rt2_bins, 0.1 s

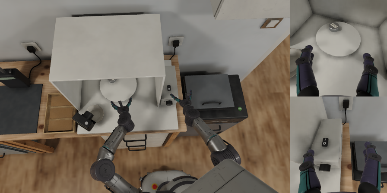R 517 -23 1070, 86 10 -50, 11 -99 0, 83, tips 0 -50 96, 8 49 97, -8 49 97. L 506 282 1029, 82 17 -54, 20 -98 0, 83, tips 0 50 96, 8 -49 97, -8 -49 97. Camera 132 186 2072, 35 -2 -93, -5 -100 1

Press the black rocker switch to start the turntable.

0 139 128 125 128 126 126 0 128 128 128 128 128 128 128 128 128 128 128 128 128 128 128 0 128 128 128 128 128 128 128 128 128
